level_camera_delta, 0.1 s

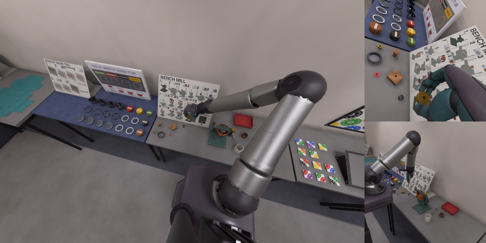R 49 707 465, -1 100 1, -74 -2 67, 20, tips 15 30 124, 24 65 125, 6 66 125, -10 43 56, -22 41 51. Base. Camera 1715, 0 85 52, 100 0 0

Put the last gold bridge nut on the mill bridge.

R564481474500512500485t501512497i499495498m500495498r500499500l500500500 B500500500
